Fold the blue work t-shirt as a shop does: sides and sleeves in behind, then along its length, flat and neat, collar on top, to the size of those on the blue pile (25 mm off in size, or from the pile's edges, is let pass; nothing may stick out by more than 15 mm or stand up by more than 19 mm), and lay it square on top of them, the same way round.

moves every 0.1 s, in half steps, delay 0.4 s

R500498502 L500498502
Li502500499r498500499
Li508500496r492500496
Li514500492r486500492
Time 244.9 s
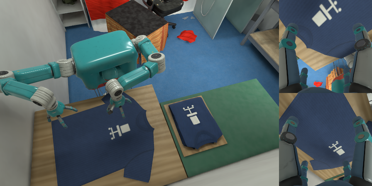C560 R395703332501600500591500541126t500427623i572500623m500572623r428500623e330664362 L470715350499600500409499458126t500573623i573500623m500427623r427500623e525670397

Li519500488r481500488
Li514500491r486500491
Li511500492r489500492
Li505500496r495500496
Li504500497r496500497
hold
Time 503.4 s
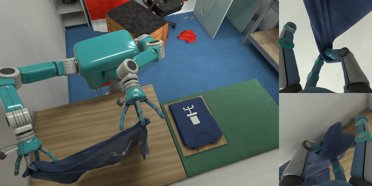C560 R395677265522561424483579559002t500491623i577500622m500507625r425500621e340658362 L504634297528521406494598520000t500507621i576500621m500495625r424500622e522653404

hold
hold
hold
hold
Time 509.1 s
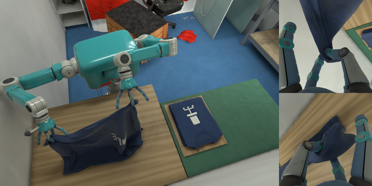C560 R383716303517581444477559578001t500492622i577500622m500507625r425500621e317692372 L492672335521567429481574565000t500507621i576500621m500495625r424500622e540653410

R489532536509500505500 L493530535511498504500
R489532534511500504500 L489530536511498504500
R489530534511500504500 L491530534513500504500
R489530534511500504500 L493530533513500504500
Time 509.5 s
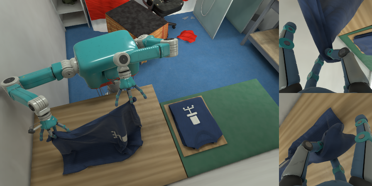C560 R381723310515585449477553581001t500492622i577500622m500507625r425500621e314696375 L490679342519574436479567571000t500507621i576500621m500495625r424500622e541654410

R489532534511500504500e492510515 L491530534513500504500
R489532536511500504500e492508515 L491530536513500504500
R489530536509500505500 L491528536513498504500
R489530534509500505500t500529475 L491528534511498504500
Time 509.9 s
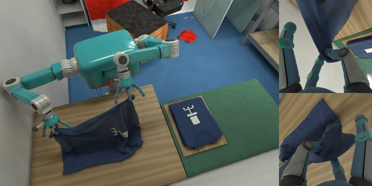C560 R379729317513588455476547585001t500492622i577500622m500507625r425500621e313702377 L488686349517580442477560576000t500507621i576500621m500495625r424500622e543656410

R489532534511498504500 L491532534513500504500
R491532534511498504500 L491530534513500504500
R491532534511500504500 L491530536512500502500
R489530534511500504500 L491530536512500502500
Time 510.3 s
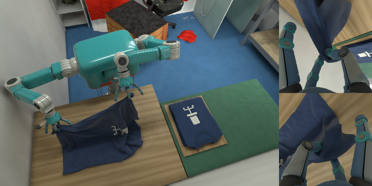C560 R377736324511592461475540588001t500492622i577500622m500507625r425500621e311705381 L486692356515585449475553581000t500507621i576500621m500495625r424500622e544658409

R489530534511500504500 L491530536513498504500
R489530534509500505500 L491530534511498504500
R489530534509500505500 L491530534513500504500
R489532536511500504500 L491530536513500504500
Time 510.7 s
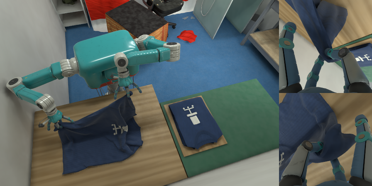C560 R375743331509594468473533591001t500492622i577500622m500507625r425500621e310709384 L484700363513589456475545585000t500507621i576500621m500495625r424500622e545660408

R489532536511500504500 L491530536513500504500
R489530534511500504500 L489530534513500504500e499508496
R489530534511500504500 L489530534512500502500
R489530534509500505500 L491528534510498502500
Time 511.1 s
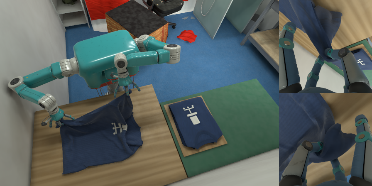C560 R373750338507597475473526593001t500493622i577500622m500507625r425500621e308713387 L482707369510593464473537589000t500507621i576500621m500495625r424500622e546663407

R490528530509500503500 L493526531511498504500
R492524527509498503500 L494524529511500504500
R492520526507498503500 L494520525509500503500
R491518524507500503500 L495518523508500501500
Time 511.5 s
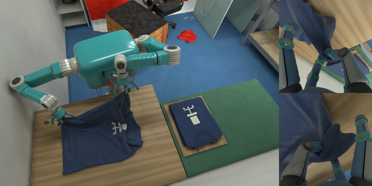C560 R371757345505598483473518595001t500493622i577500622m500508625r425500621e307716391 L479713376508596472473529592000t500507621i576500621m500495625r424500622e546665406

R494514517505500503500 L497514519506500501500
R496510513505500503500 L496510515506500501500
R496506511 L498506510
R495504509 L499504508
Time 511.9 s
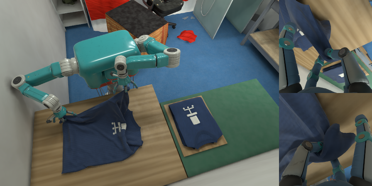C560 R369763350504599488472512595001t500493621i577500622m500508625r425500621e307718395 L478719382506597478472522593000t500507621i576500621m500495625r424500622e546668404

hold
hold
hold
L499498504
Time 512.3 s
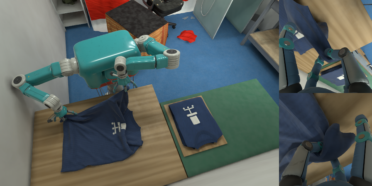C560 R368765353502600491472509596001t500493621i577500622m500508626r425500621e306719396 L477722384505598482472519594000t500507621i576500621m500495625r424500622e546669403

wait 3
R498500502 L501500504
L501504504502498502500
R500502502 L503512504
L503518504
R500502502 L503524506502500500500
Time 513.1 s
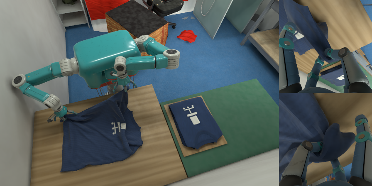C560 R368765353502600491472509596001t500493621i577500622m500508626r425500621e306719397 L477722385505598482472519594000t500507621i576500621m500495625r424500622e546669403

R500504502502500502500 L501530506504500499500
R502504502 L501536506504500501500
R502504500 L503538504
R502504500 L505538503502500502500
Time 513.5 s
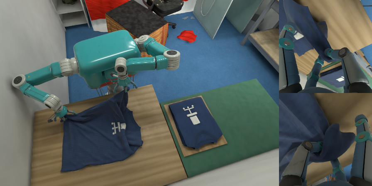C560 R368766353502600491472509596001t500493621i577500622m500508626r425500622e306719396 L477725385505598483471518594000t500507621i576500621m500495625r424500622e546672403

R500504502 L503538506504500501500
R502504502 L503538506
R502504502502500500500 L503538504502500500500
R502504500 L503538504502500502500
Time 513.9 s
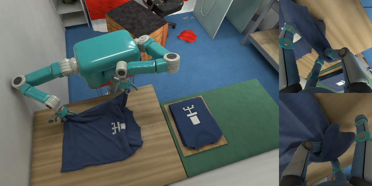C560 R369767353502600493472508596001t500493621i577500622m500508626r425500622e307719395 L478734385504599485471516595000t500507621i576500621m500495625r424500622e547677401

R502504500 L503538504504500501500
R502504500500498502500 L502538502
R502504500 L502538502502500502500
R502504502502500500500 L503538504502500502500
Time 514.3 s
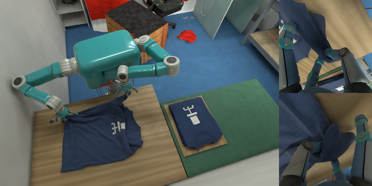C560 R369769353502600493472507596001t500493621i577500622m500508626r425500622e307719395 L478742386504599487471514595000t500507621i576500621m500495625r424500622e548682400

R502502502 L503536504502500502500
R502504500 L501534504
R502504500500500502500 L500532502502500500500
L502526502
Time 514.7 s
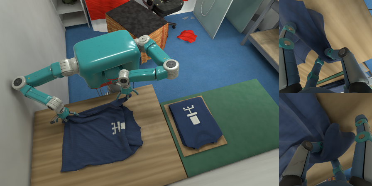C560 R370770353501600494471506596001t500493621i577500622m500508626r425500622e307719393 L479751386503599489471511595000t500507621i576500621m500495625r424500622e548688399

R500500502 L502518502502500502500
R500500502 L500512502
L500506502
R500498500 L500502502
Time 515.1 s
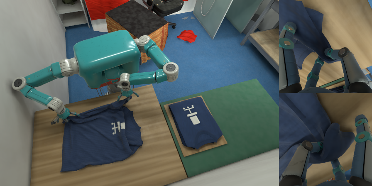C560 R371772353501600495472505596001t500493621i577500622m500508626r425500622e308720392 L479760387503600491471509595000t500507621i576500621m500495625r424500622e549695398

R500498500
hold
hold
R500496500502500498500t500528476 L500496498500502498500m500542451
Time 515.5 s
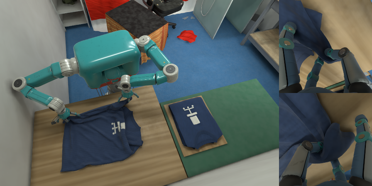C560 R371772353501600495472505596001t500493621i577500622m500508626r425500622e308720392 L479763387502600492471508595000t500507621i576500621m500495625r424500622e549696398

Rt500521483i504500498m500463463r496500498 L501496496t500480484i504500499m500535464r496500498
R500496500t500499496i510500494m500487486r487500493 Lt500501497i512500494m500511487r488500494
Rt500479502i517500489m500518497r483500490 Lt500522502i516500491m500479498r485500491
Rt500474503m500525498r485500490 Lt500527503i513500491m500473499r486500490
Rt500474503i510500492m500530501r489500492 Lt500526503i509500493m500469501r491500493
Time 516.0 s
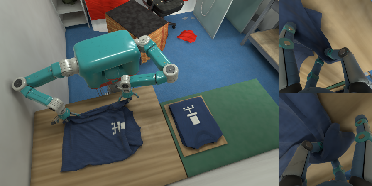C560 R371772353501600495472505596001t500493621i577500622m500508626r425500622e308720392 L479763387502600492471508595000t500507621i576500621m500495625r424500622e549696398

Rt500489501i505500495m500517501r494500496 Lt500510501i506500495m500483501
Rt500498500m500506501r496500497 Lm500494500
R500494500r499500499 L500494500t500498500r497500497
R500490500t500502500 L500490500i501500499r498500498
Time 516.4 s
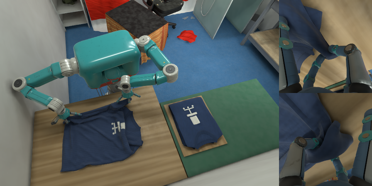C560 R371772353502600496472505596027t500477622i591500613m500517622r410500613e308720392 L480763386503600492472508596027t500523622i590500614m500483622r411500615e549696398

R502482498m500499500 L500482498r498500498
R502476498i500500501r498500498 L502476498r497500497e500480502
R501466494498500500500 L503470493
R503458491i500500501 L503462491
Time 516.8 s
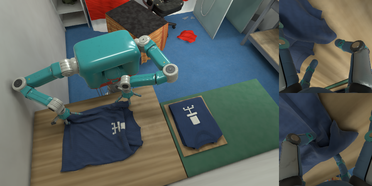C560 R371771353502600496472505596054t500466623i595500609m500534623r404500609e308720392 L480763386503600492472508596053t500534623i596500609m500467623r405500610e549696398

R504452487498500498500 L502456490
R503448481498500498500 L502454486
R505448479498500500500i501500499 L503456481
R507452477498500500500 L507462479
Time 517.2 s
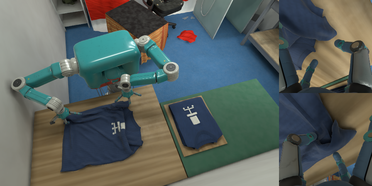C560 R371766352502600495472505596052t500467623i597500608m500533623r406500610e308718390 L480758385503600492472508596052t500533623i596500609m500467623r406500611e549692399

R506460475496500499500 L507474477
R506468473494502499500e506474483 L505486477
R508472471492504499500e504472485 L506494475
R511474468490504498500 L508496471
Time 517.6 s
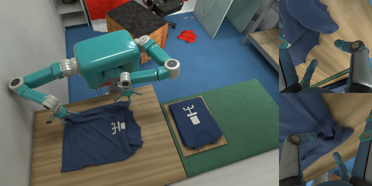C560 R373755347502600493472507596052t500467623i595500610m500533623r405500610e309712385 L481748382502600492472508596052t500533623i596500609m500467623r406500611e550686400

R511478464490504498500 L507498469
R508480460490504500500 L507500467
R510480456490504498500 L509498462
R512480456490504498500 L508498460
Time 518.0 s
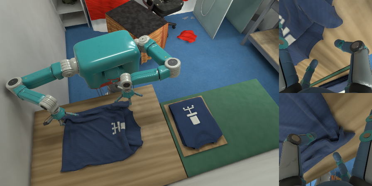C560 R374749342503599489473511596052t500467623i595500610m500533623r405500610e310707382 L482745377502600492472508596052t500533623i596500609m500467623r406500611e550685401

R513482454490504498500e517466477 L508498458
R515482449490504498500e517476475 L510498456
R514484447490506498500 L511496454
R514486443490506498500 L511496450
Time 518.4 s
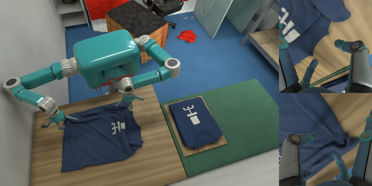C560 R377744333504598481476519595052t500467623i595500610m500533623r405500610e312702378 L484745369502600492472508596052t500533623i596500609m500467623r406500611e550686400

R515488441490504500500 L510498448
R517488439490504500500 L512498446
R517490439490504498500 L512498446
R515492441490504498500 L510498448
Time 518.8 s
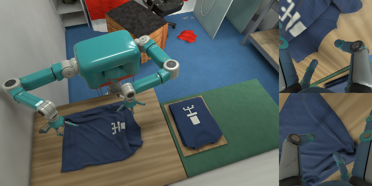C560 R380741321505596474480526594052t500467623i595500610m500533623r405500610e316698372 L487745359502600493472508596052t500533623i596500609m500467623r406500611e548687399

R514494447490502500500 L507496454498500498500
R514496455492502499500 L508496460
R509496464494502499500 L505496469
R506496471496502499500 L504496475
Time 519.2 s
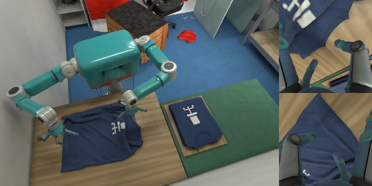C560 R384739307505594467483533593052t500467623i595500610m500533623r405500610e322705363 L489745347502600493472507596052t500533623i596500609m500467623r406500611e544689397

R505496481496502499500 L504498483
R502496490 L503498491
hold
L498496500
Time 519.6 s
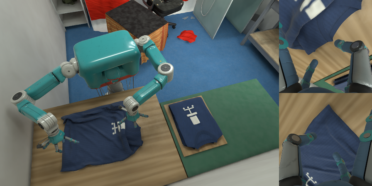C560 R386738297505592462485538591052t500467623i595500610m500533623r405500610e327709358 L491745338503600492472508596052t500533623i596500609m500467623r406500611e539690395

R500498502
hold
L500498502t500498500m500503500r497500498
R496500503 L500500498t500493498i499500501m500509498r498500498
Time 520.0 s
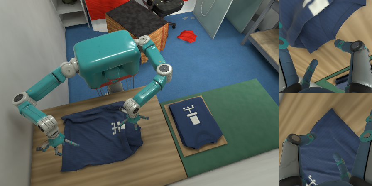C560 R387738294505592460486540591052t500467623i595500610m500533623r405500610e329710356 L492746335503600492472508596052t500533623i596500609m500467623r406500611e538690394

R494504503504500501500 L501504494t500498500i501500500m500502500r498500498
R488512502508498501500 L502508490500498502500t500492498i498500501m500511497r501500500
R484520502512498502500 L506514485502494502500t500502501i500500499m500498501r499500499
R481528505514498502500 L507520479502492502500i501500499
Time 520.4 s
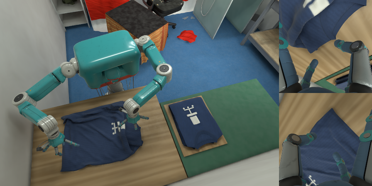C560 R387738294505592460486540591052t500467623i595500610m500533623r405500610e329710356 L492746335503600492472508596050t500532623i596500609m500468623r405500610e538690394

R481536505516498502500 L506524475502492502500
R480540503519498503500 L507526477502492502500m500497501
R480540503519498503500 L507528481504492501500
R482540503519498503500 L506530483504492501500
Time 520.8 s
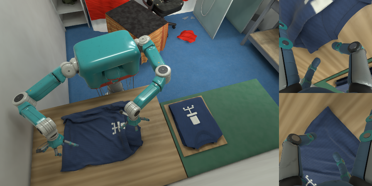C560 R385742294504594467485533593052t500467623i595500610m500533623r405500610e329710356 L493749332502600494469507595040t500527622i593500611m500474622r405500609e536692393

R484540504519498503500 L504530485502492500500
R488542502519498503500 L502530490502492500500
R490544501516500502500 L503530493502494502500
R490546503512500502500 L501532494500496502500
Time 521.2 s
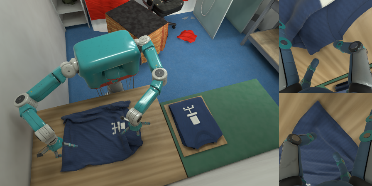C560 R380752295503598481483520597052t500467623i595500610m500533623r405500610e329713356 L495755327501600497463503593046t500530623i595500610m500470623r404500608e531697391

R490544503509500503500 L501532494500496500500
R494540503506500501500 L500528498502496500500
R496534501506500501500 L500524500
R498524502 L500516500
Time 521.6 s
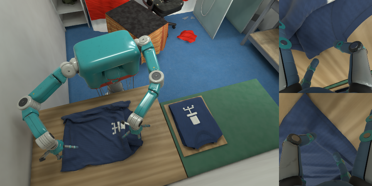C560 R378762295501600494482506598052t500467623i595500610m500533623r405500610e332717355 L495763325500600499458501591046t500530623i595500609m500470623r404500608e527701390

R498512502 L500508500
R498502502500500500500
L498498502500498500500
hold
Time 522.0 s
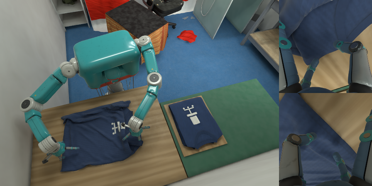C560 R377771296500600500482500598052t500467623i595500610m500533623r405500610e333721354 L496770324500600500456500590046t500530623i595500609m500470623r404500608e524706390

hold
R498500502 L500498502
R498508502 L500508500
R500518500 L499520496
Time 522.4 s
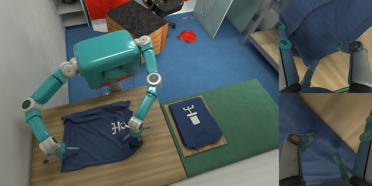C560 R377772296500600500482500598052t500467623i595500610m500533623r405500610e334721354 L495770324500600500456500590046t500530623i595500609m500470623r404500608e524706390

R500524500 L499526496
R500522502 L499524496
R498514502 L500514498
R498506502 L498506500
R498504502 L500502502
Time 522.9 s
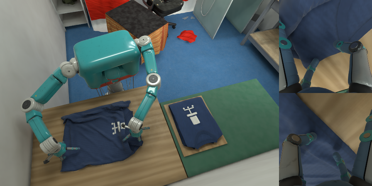C560 R376775296500600500482500598052t500467623i595500610m500533623r405500610e334722354 L495773323500600500455500590046t500530623i595500609m500470623r404500608e522708390

R500504502 L500504502
hold
L498502500
L500504500
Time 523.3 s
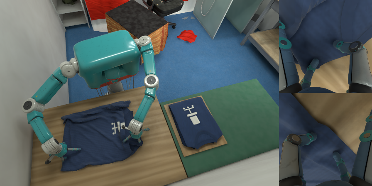C560 R376779296500600500482500598051t500468623i595500610m500533623r405500610e334724355 L495777323500600500456500590046t500530623i595500609m500470623r404500608e520711390

L500504502
hold
hold
hold
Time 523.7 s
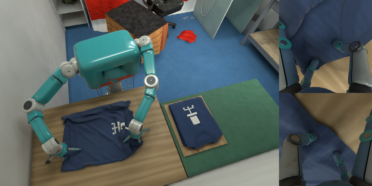C560 R377779296500600499482501598051t500468623i595500610m500533623r405500610e334724355 L495778323500600500456500590046t500530623i595500609m500470623r404500608e519711390

Lm500499500
L500500500
L500502500
Lm500499501
Rt500499500
Lm500498501
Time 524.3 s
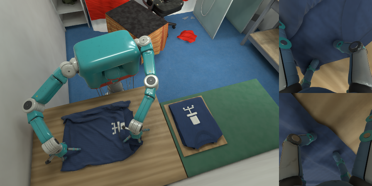C560 R377779296500600499482501598051t500468623i595500610m500532623r405500610e334724355 L496779323500600500456500590047t500530623i595500609m500470623r404500608e520712390

Lm500498501
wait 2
Rt500504500m500495500r499500499 Lt500495500i501500499m500503501
L500502502m500504501
Rt500505500 Lt500495500
R498504500t500505500m500496500 L498504502t500495500m500505500
Rm500496500 Lt500495500m500505500
Rt500504500m500496500 Lt500495500m500505500
Rt500504500m500496500 L498502502t500495500m500505500
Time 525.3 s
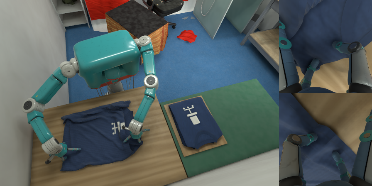C560 R377779296500600499482501598047t500470623i595500610m500530623r406500610e334724355 L496779323500600500456501590042t500527623i595500609m500472623r404500608e519712390

Rt500504500m500496500 Lt500495500m500504500
Rt500504500i501500499m500496500 Lt500495500m500504501
Rt500504500m500496500 Lt500494500m500504501
R500502502t500504500m500496500 L500504500t500494500m500504501
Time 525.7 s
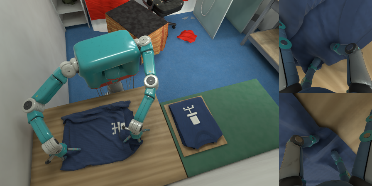C560 R376779295500600499482501598038t500474623i595500610m500526623r406500610e334724355 L496779323500600499456501590032t500522623i595500610m500476623r404500608e519712390

Rt500504500m500496500 Lt500494500m500505500
R500504502t500504501m500496501 L498504502t500494499m500505500
Rt500504501m500496501 Lt500494499m500505500
Rt500504500m500496500 L498502502t500494499m500504500
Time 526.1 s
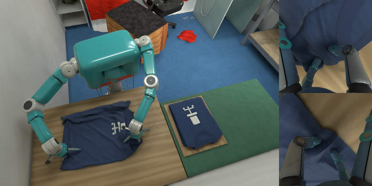C560 R376779295500600499482501598029t500480623i595500610m500523623r406500610e334724355 L496779323500600500456500590020t500515624i595500610m500481623r404500608e519712390

Rt500505500m500495500 Lt500495500m500504500
R498504502t500505500m500495500r498500498 Lt500495500m500504500
Rt500504500m500495500 L498504502t500495500
Rt500504500m500495500 Lt500494499
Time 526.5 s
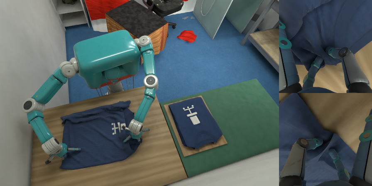C560 R377779296500600499482501598021t500485623i595500610m500519623r406500610e334724355 L496779323500600500456500590008t500509623i595500610m500487623r404500608e519712390

Rt500505500m500495500 L500504502t500490494i501500499m500513493r501500501
Rm500495500 L500504500t500478484i498500501m500530479r504500504
Rt500505500m500494500 L500502500t500470472i496500504m500540462r505500504
Rt500505500m500493500 Lt500469470i494500505m500541459r505500504
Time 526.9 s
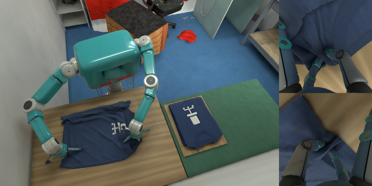C560 R376779296500600499482501598012t500490623i595500610m500515623r406500611e334724355 L496779323500600500456500590004t500506624i595500610m500488623r404500608e519712390

R500504500t500503499m500495498 Lt500469471i495500504r505500504
R498504500t500517489i500500499m500476484r499500499 L498502500i495500504r505500504
R498504502t500528478i498500502m500462466r502500501 L498504500r506500504
Rt500532471i495500504m500457455r504500503 Li497500502r506500504
